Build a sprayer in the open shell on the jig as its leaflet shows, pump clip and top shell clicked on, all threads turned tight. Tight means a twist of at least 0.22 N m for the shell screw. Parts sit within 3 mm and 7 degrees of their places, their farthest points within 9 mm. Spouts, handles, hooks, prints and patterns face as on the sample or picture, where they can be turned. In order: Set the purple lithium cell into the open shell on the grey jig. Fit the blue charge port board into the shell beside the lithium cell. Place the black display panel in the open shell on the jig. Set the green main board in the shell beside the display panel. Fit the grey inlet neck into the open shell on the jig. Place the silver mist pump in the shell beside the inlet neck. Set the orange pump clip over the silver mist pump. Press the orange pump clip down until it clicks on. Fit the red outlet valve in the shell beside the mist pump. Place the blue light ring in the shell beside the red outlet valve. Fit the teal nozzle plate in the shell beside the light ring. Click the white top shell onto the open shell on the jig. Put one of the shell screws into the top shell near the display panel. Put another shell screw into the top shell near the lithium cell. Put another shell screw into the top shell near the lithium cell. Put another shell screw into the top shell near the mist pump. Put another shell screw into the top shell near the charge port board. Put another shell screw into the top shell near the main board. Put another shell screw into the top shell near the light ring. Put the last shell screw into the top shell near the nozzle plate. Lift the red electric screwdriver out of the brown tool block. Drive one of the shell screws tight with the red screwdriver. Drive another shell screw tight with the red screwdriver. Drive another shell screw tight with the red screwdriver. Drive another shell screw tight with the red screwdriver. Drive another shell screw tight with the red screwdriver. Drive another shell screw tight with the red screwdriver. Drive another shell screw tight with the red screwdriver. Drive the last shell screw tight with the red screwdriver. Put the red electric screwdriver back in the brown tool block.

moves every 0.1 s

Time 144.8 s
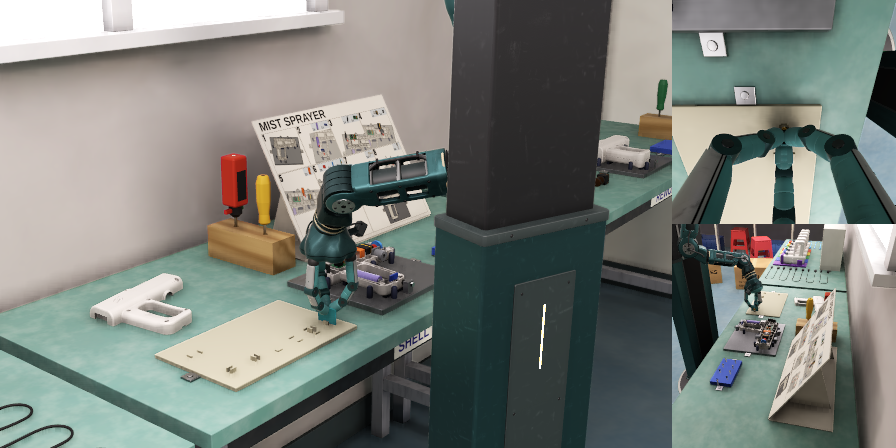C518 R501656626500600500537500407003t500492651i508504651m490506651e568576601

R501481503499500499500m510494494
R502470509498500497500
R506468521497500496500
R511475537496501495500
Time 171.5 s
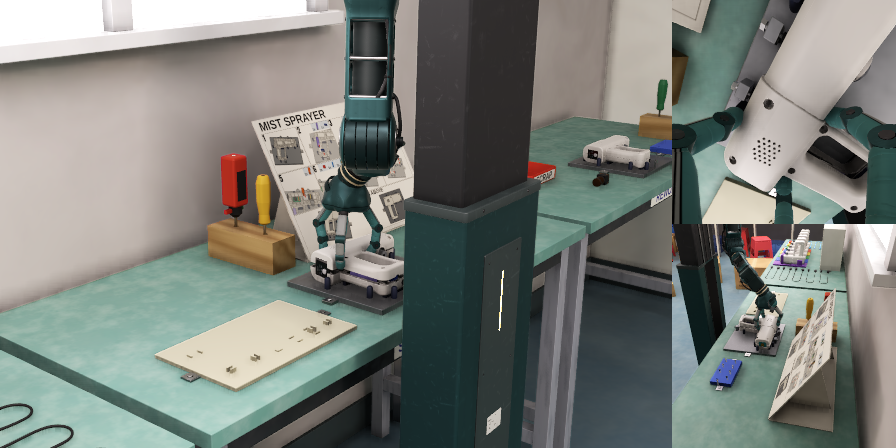C518 R508652681497600497579501439089t500447652i545526652m453527653e517578608

R500502500501499499500i470486493m530487494
R499502500502501499500i471486493m530487494
R499502500i471486493m530487494
R499501500501501499500i470486493m530487494
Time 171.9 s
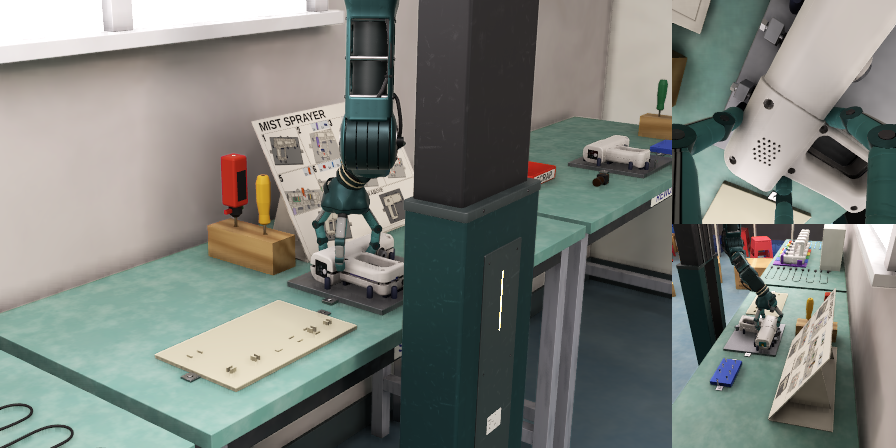C518 R507653681498600499579501438089t500447652i545526652m453527653e517578607

R500501500501500499500i470486493m530487494
Ri470486493m530488494
Ri470486493m530488494
Ri470486493m530488494
Ri470486493m530488494
R500501500i470486493m530488494
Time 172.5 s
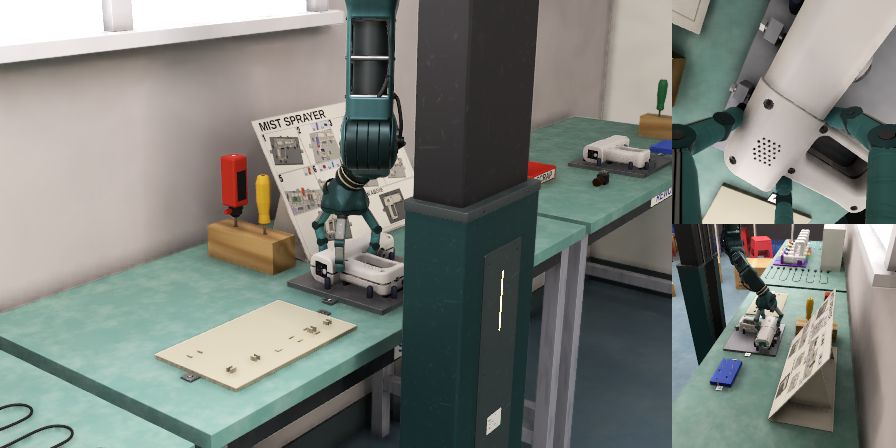C518 R507653681499600500579501438089t500447652i545526652m453527653e517578607

R500503500i470486493m530488494
R500505500i470486493m530488494
R500506500i470486493m530488494
R500508500i470487493m530488494
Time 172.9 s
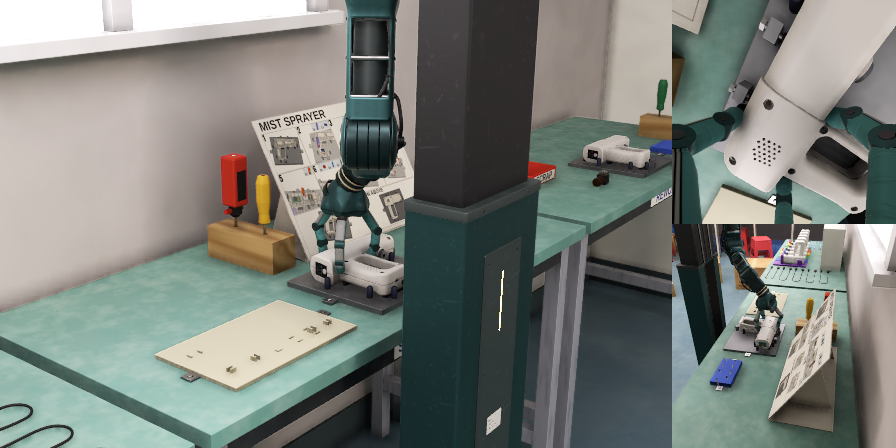C518 R507654681499600501579501438089t500447652i545526652m453527652e517578607

R500510500i470487493m530488494
R500512500
R500513500
R500514500
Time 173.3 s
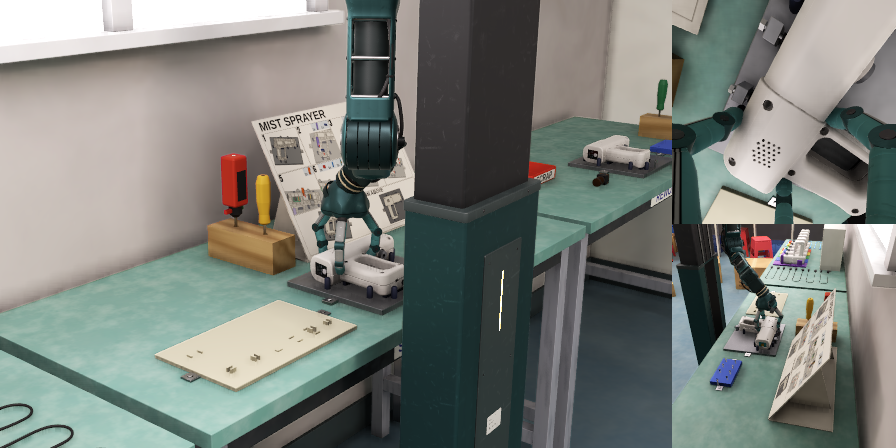C518 R507654681499600501579502438089t500447652i545526651m453527652e517578607

R500514500
R500514500
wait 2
R500510500
R500506500
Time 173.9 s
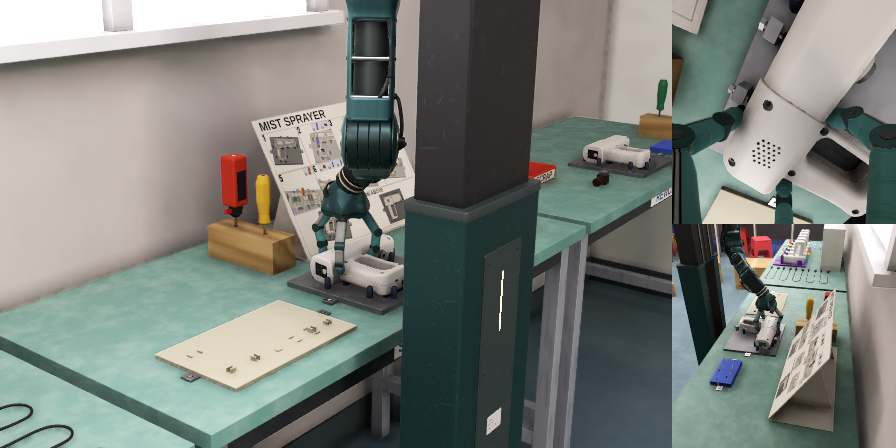C518 R507654681498600501579502438089t500447652i545526651m453527651e517578607

R500503500
R500500500
R500499500
R500498500
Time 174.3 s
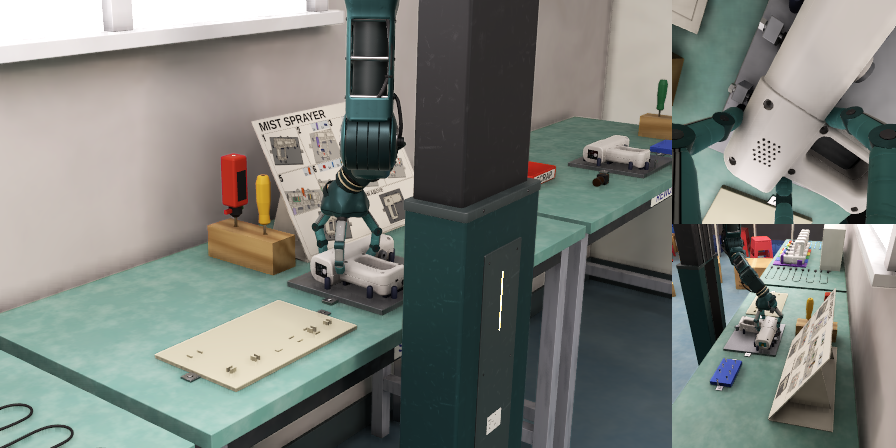C518 R507654681499600501579501438089t500447652i545526652m453527652e517578607

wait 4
R500500500
hold
hold
hold
Rt500517498i476486496m524486496
Rt500507499i490494499m510494499
Rt500499500i501500500m499500500
Rt500499500
Rt500499500i501501500m499501500
Rt500498500i501501500m499501500
Rt500496500i504502500m497502500
